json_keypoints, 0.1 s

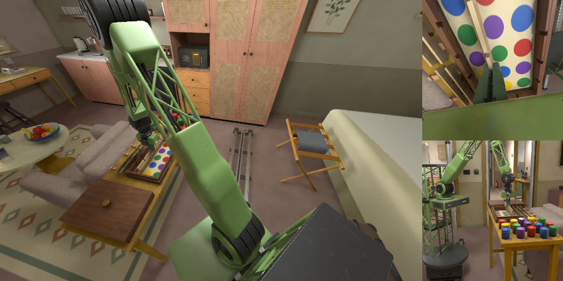R 717 96 75, 0 0 -100, -76 -65 0, 5. Base. Camera 6 147 754, 58 -42 -70, -59 -81 0
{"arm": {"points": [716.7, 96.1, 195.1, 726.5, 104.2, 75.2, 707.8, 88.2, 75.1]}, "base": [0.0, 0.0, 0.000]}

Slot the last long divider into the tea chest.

{"arm": {"points": [685.9, 73.9, 191.1, 693.9, 80.6, 71.2, 678.7, 67.6, 71.1]}, "base": [-0.1, 0.0, 0.000]}
